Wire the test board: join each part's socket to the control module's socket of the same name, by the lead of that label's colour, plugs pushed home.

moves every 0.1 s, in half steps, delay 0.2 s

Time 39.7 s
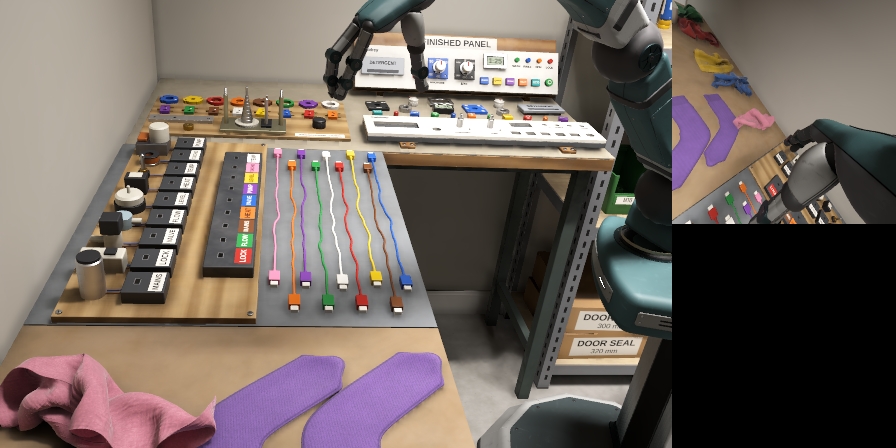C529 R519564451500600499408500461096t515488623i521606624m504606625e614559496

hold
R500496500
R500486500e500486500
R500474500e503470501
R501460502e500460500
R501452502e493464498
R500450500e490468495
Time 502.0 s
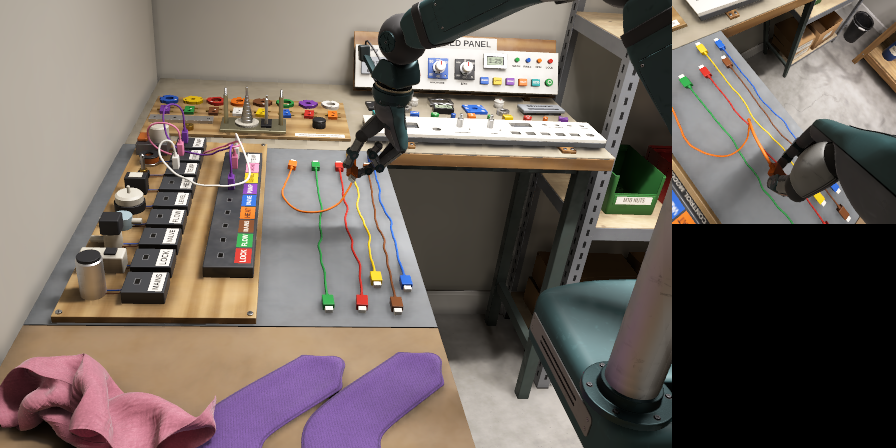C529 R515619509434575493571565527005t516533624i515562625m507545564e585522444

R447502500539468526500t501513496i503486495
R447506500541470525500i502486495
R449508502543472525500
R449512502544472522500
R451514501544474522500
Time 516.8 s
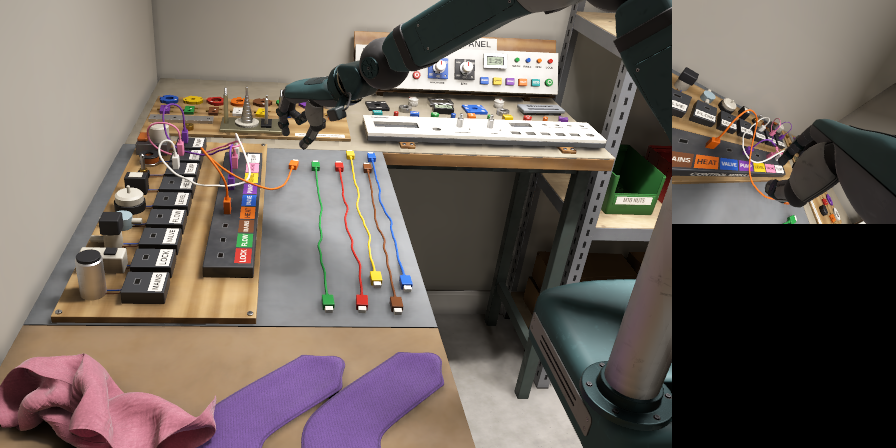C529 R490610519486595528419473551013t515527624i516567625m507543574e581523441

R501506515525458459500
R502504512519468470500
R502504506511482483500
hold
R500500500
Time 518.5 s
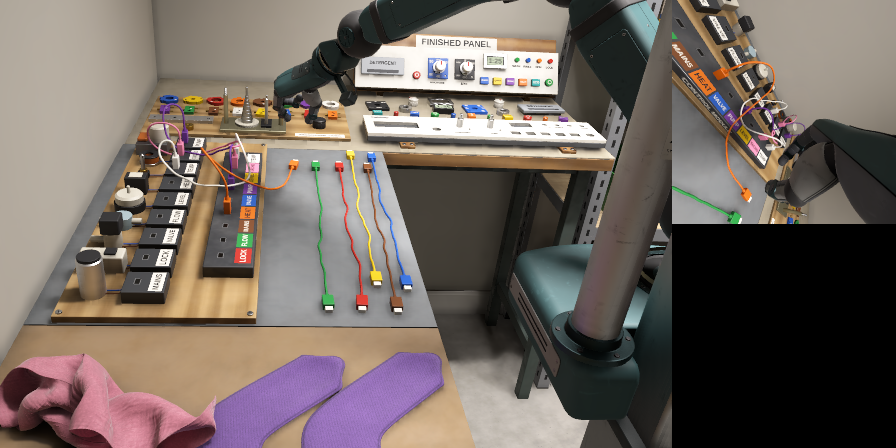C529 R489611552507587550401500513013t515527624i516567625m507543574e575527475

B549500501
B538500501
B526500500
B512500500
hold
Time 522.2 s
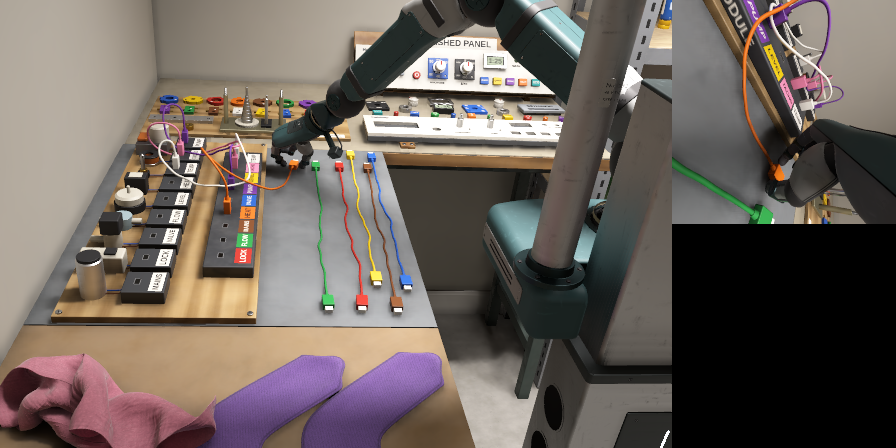C529 R487649577506587549401500513013t515527624i516567625m507543574e563544508

hold
hold
Rt500504500i500496500
Rt500504500i500496500
Rt500504500i500496500
Rt501500500i500499500
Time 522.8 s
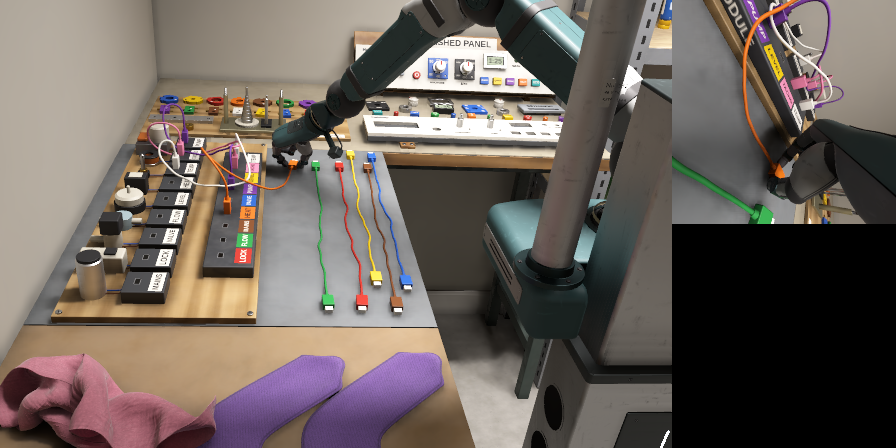C529 R487649577506587549401500513007t515531624i515563625m507543574e563544508

Rt501505498i501494498m500500499
Rt502511496i502489496m500500497
Rt501514495i502486495
Rt501509498i501491498m500500497
Rt501505499i501495499m500500497
Rm500500497
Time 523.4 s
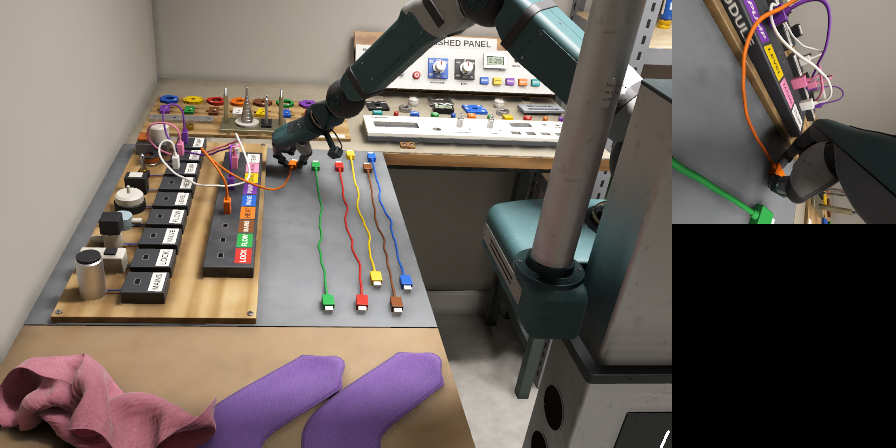C529 R487649577506587549401500513004t515533624i515561625m507543572e563544508

Rm500500497
Rm500500497
hold
R500496500m500500497
R500488500
R500476500
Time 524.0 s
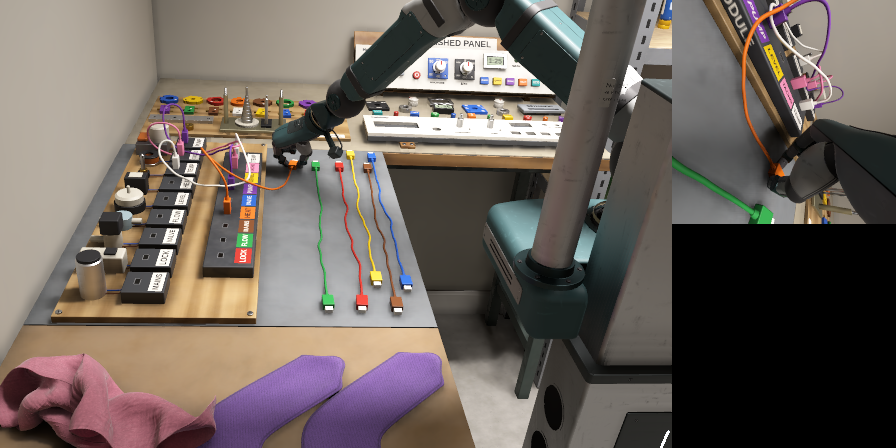C529 R487649577506587549401500513005t515532624i516561625m507543566e563543508

R500462500
R496442495
R492426490499498498500
R486412484499496498500
R482408481500496500500
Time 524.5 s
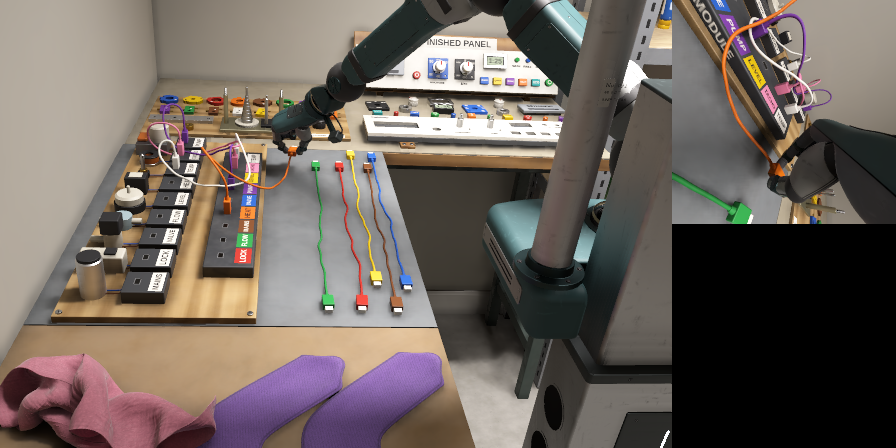C529 R486637576506587549401500512005t515532624i516561625m507543565e566537505

R484420480500496500500
R487438483
R493466492500498500500
R497490497
hold
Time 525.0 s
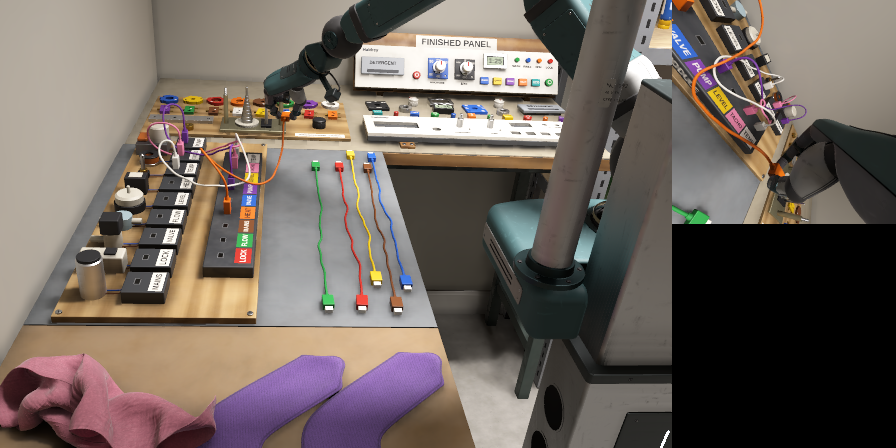C529 R482619572504587549400500509005t515532624i516561625m507543565e570529499

R500500500
B499500500
B490500500
B475500499
B460500499
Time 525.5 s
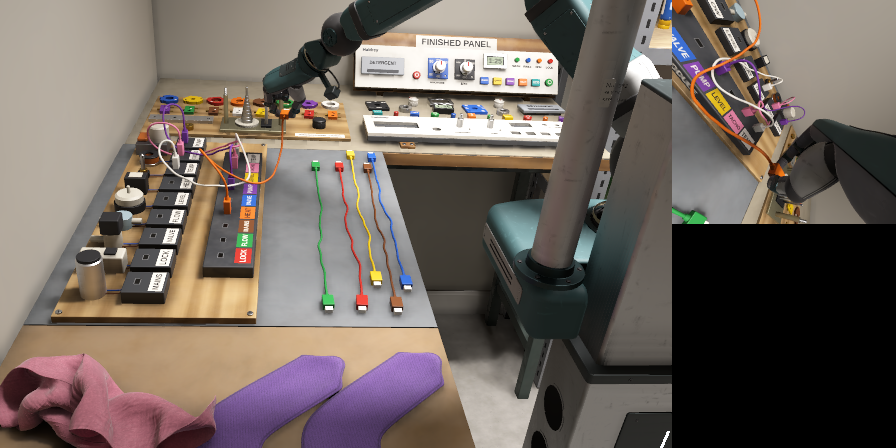C529 R482619571504587549400500509005t515532624i516561625m507543565e570529498

B452500498
B451500498
B458500498
B472500499
B489500499
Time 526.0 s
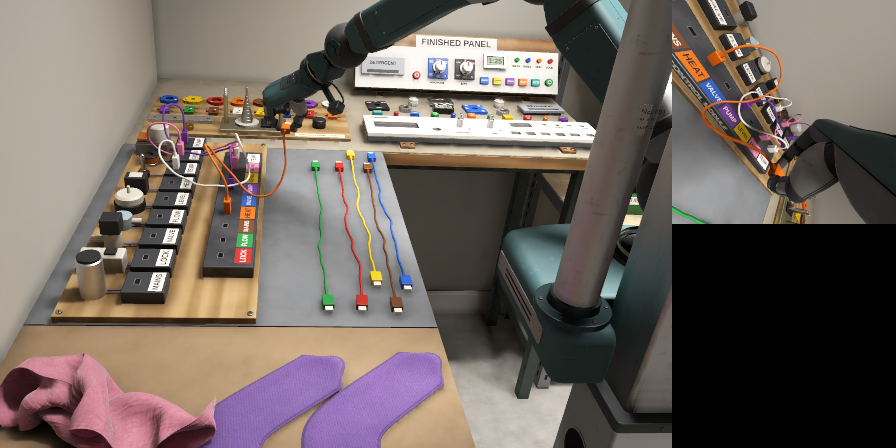C529 R484618550505587549400500509005t515532624i516561625m507543565e571529479

hold
hold
hold
hold
hold
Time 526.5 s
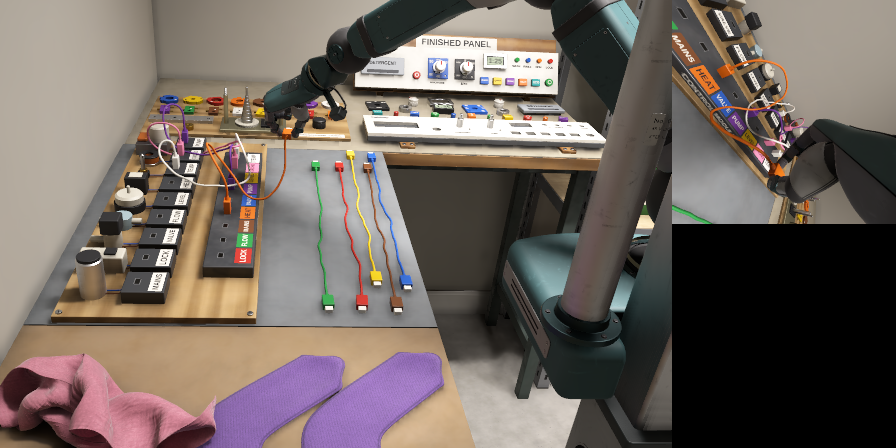C529 R485619546505587549400500510005t515532624i516561625m507543565e572529472

R503500501
R519500499500502500500
R539500503500504500500
R562498505500508500500
R579498505500510500500
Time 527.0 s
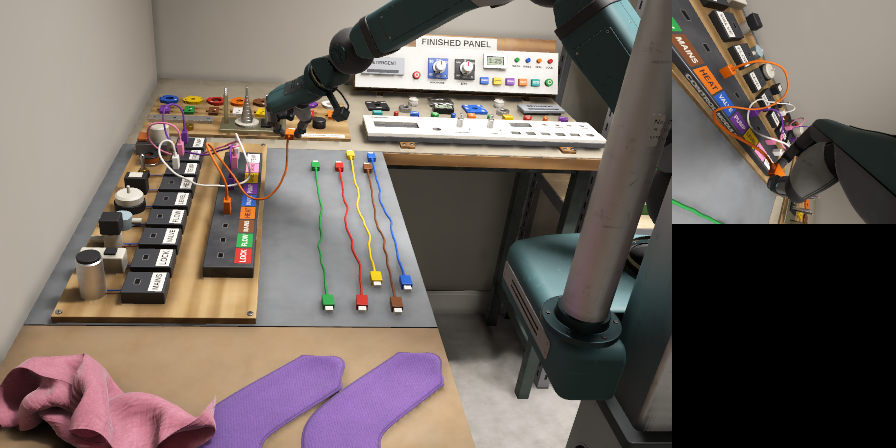C529 R489619546505587549401500511005t515532624i516561625m507543565e574527472

R588500506500510500500
R590500507500512500500
R590500507499512498500
R588500508499512498500t500506498i501494498m500501500
R576502508499510498500t500508498i501493498m500501499
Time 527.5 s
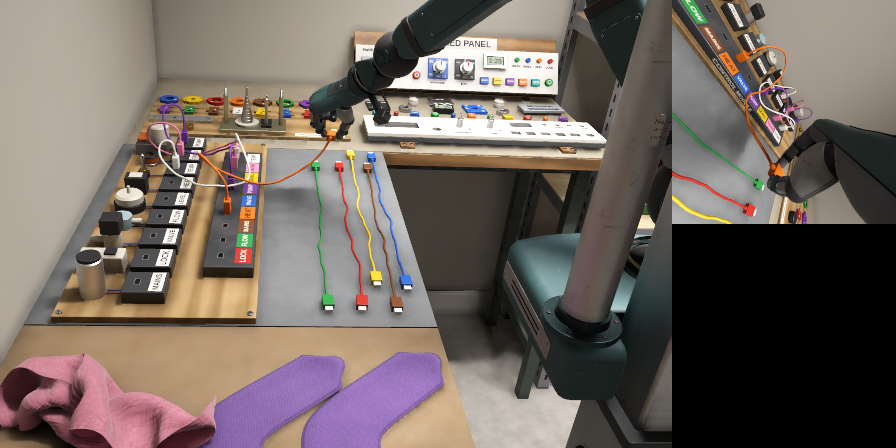C529 R509619547509587549402499520005t515532624i516561625m507543565e583520469

R558502506500508500500t500505498i501495498
R532500505500506500500t500505499
hold
R503500501i500495499
hold
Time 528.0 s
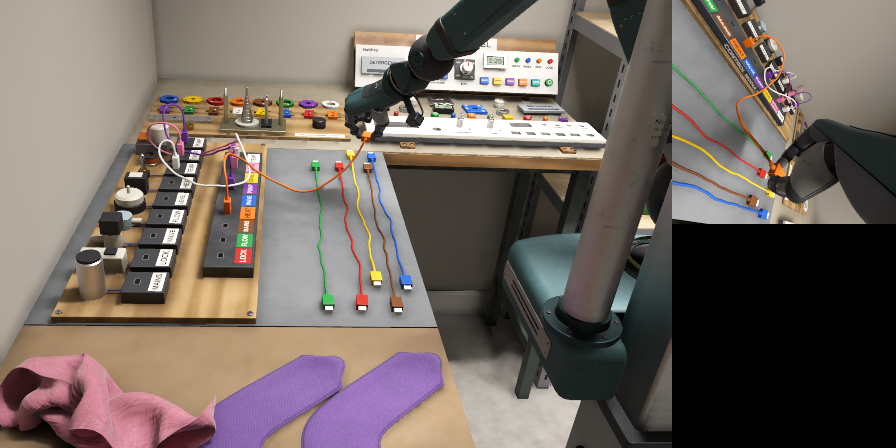C529 R523619548513587548404500527006t515532624i516561625m507544564e590516467

hold
hold
hold
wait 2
B493500500
B479500500
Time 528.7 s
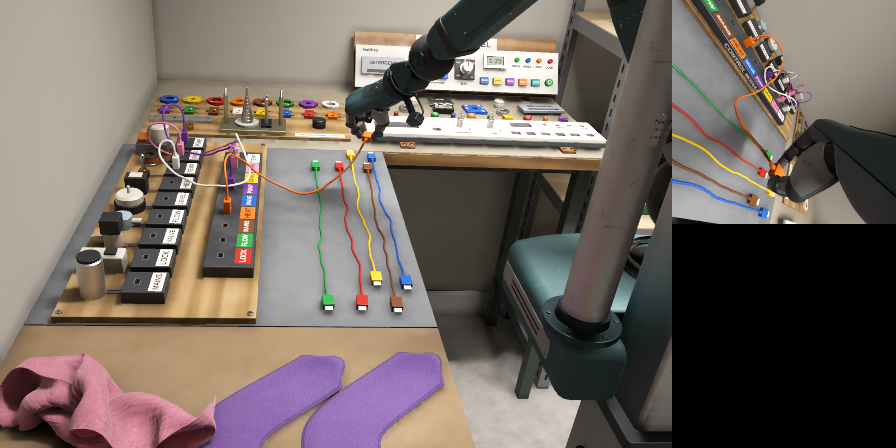C529 R523619548513587548404500527006t515533624i516562625m507544564e590516467

B463500500
B453500500
B450500500
B455500500
B468500500
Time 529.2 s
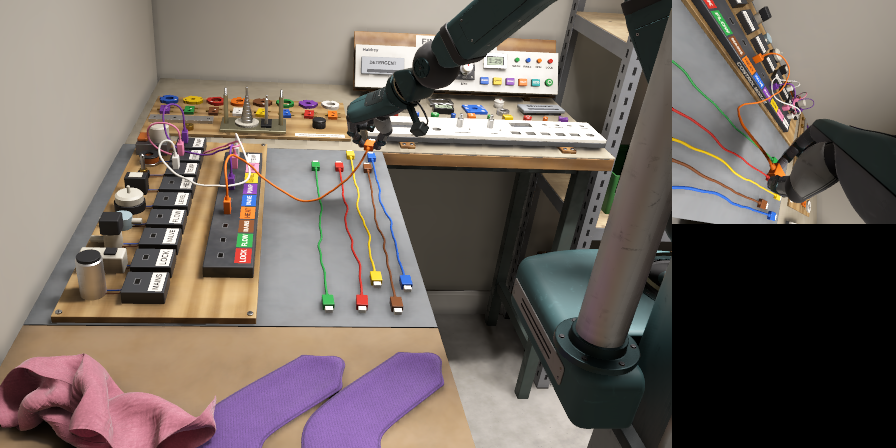C529 R524619534513587548404500527006t515533624i516562625m507544564e591516454

B485500501
B497500506
B501500518
B501500534
R498498494 B500500548
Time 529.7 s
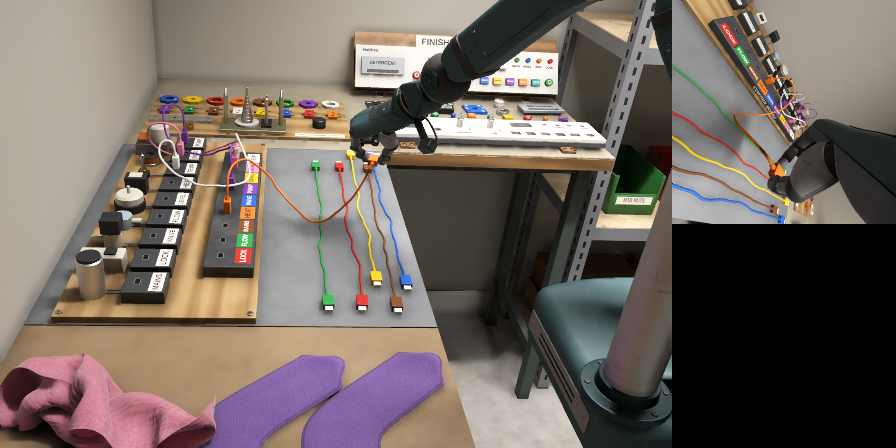C529 R524619520513587548403500526006t515533624i516562625m507544564e591516439

B500500559
R500500500 B500500566
R499498498 B500500571
B500500572
R500500500500500500500 B500500570
